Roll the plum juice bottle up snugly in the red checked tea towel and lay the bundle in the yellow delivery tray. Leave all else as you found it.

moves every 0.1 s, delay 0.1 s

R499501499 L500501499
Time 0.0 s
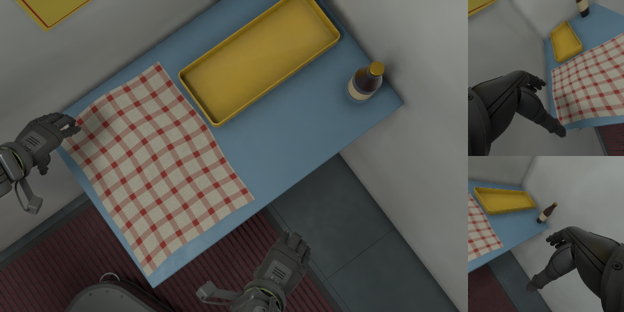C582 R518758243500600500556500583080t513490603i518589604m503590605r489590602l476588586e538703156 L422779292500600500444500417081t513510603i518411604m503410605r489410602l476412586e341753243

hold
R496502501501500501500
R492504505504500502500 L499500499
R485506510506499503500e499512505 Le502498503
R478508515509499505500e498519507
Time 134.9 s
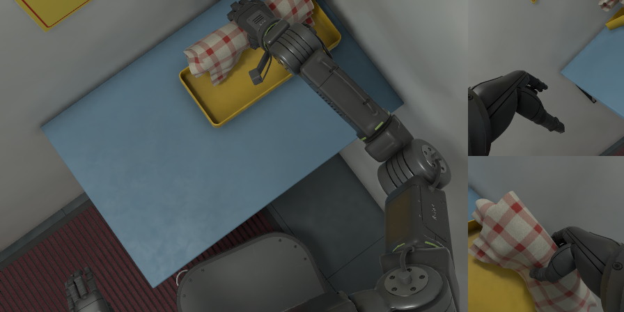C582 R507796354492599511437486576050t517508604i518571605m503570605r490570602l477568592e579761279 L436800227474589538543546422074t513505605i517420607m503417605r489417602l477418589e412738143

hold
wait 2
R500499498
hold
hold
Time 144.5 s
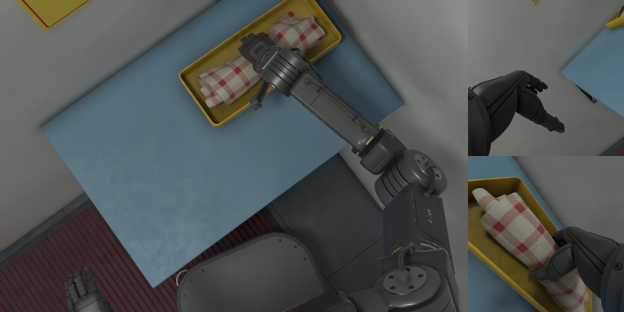C582 R514815343516599502434509575056t514507606i518576606m503576606r490578603l477578590e578764275 L436800227474589538543546422074t513505605i517420607m503417605r489417602l477418589e412738143

Rt498485498i500510499m500509499r500506499
Rt499494499i500503500m500503500l500502499
Rt500499500
R501499499i500498500m500499500
R501492499
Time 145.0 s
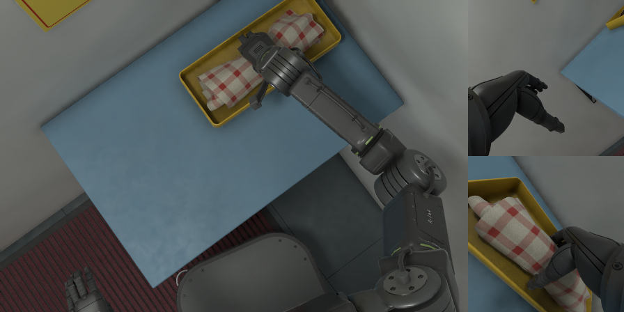C582 R514815343516599502434509575078t512494604i517585605m503585605r490584602l477583588e578764276 L436800227474589538543546422074t513505605i517420607m503417605r489417602l477418589e412738143

R501483500
R500475500
R501470499
R503466495500500501500 Li500498499
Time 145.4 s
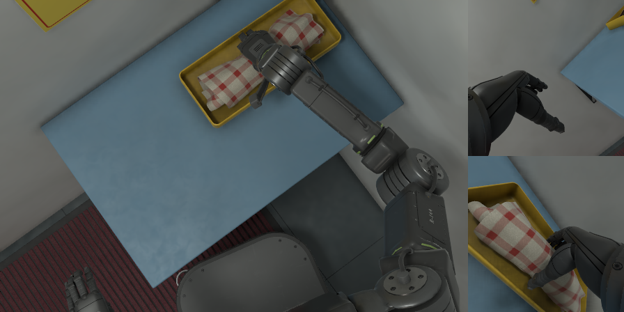C582 R514809343516599502434509575076t512495605i517584605m503584605r490584602l477583588e579763277 L436800227474589538543546422074t513505605i517419607m503417605r489417602l477418589e412738143

R508465487501500503500e523491501 Li500498499
R515466475503501507500
R523469463505501511500
R527472455505502513500
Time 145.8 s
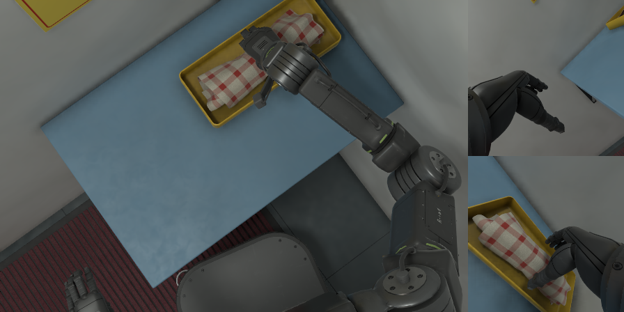C582 R516798339512599504434505575076t512495605i517584605m503584605r490584602l477583588e589761274 L436800227474589538543546422074t513505605i517421607m503417605r489417602l477418589e412738143

R529473451506502514500 Li500496498
R528475452505502513500 Li500496498
R525477456505501512500
R520482465504501510500
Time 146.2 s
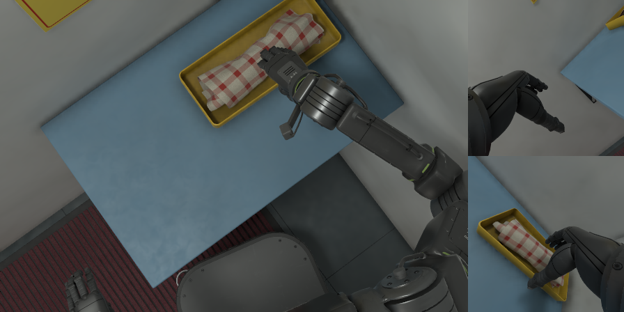C582 R525789325497599511436490576076t512495605i517584605m503584605r490584602l477583588e607758262 L436800227474589538543546422074t513505605i517421607m503417605r489417602l477418589e412738143

R514487474503500507500
R508493484
R504497492500500502500
hold
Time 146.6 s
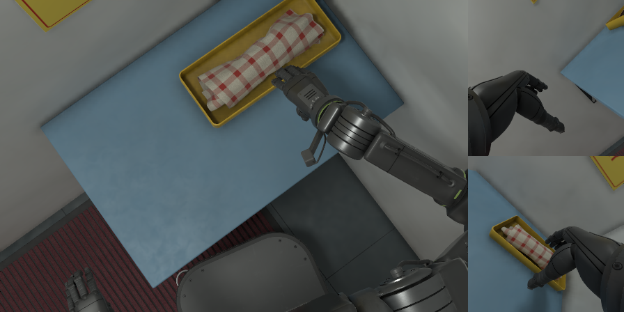C582 R529785317490598514438483576076t512495605i517584605m503584605r490584602l477583588e614755256 L436800227474589538543546422074t513505605i517420607m503417605r489417602l477418589e412738143

hold
R501501500
hold
hold
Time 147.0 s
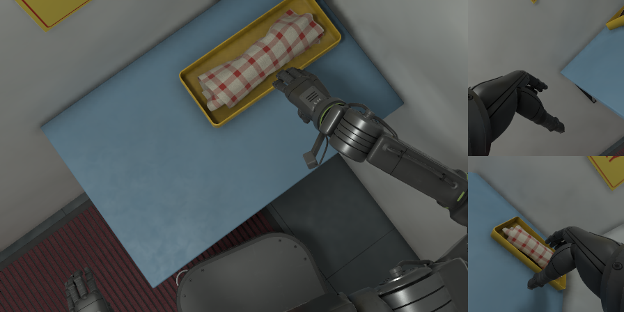C582 R529784317489599513438483576076t512495605i517584605m503584605r490584602l477583588e614755256 L436800227474589538543546422074t513505605i517420607m503417605r489417602l477418589e412738143

hold
hold
hold
hold
